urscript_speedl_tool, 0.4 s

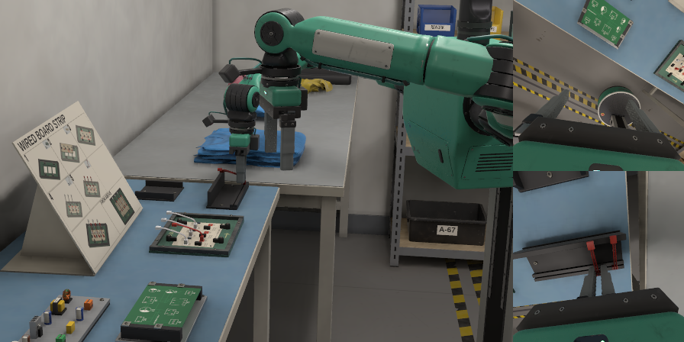R -32 612 2134, 0 100 -1, 13 1 99, 10. L 42 363 1413, 0 100 0, -20 0 98, 110. Base. Camera 653, 0 27 96, 100 -1 0

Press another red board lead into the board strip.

speedl(in_tool([0.015, -0.136, -0.081, 0.00, 0.00, 0.00]), a=5) # right
rq_move(255) # right
speedl(in_tool([-0.001, 0.000, -0.001, 0.00, 0.00, 0.00]), a=5) # left
rq_move(0) # left
set_base([0.000, 0.000, 0.000])
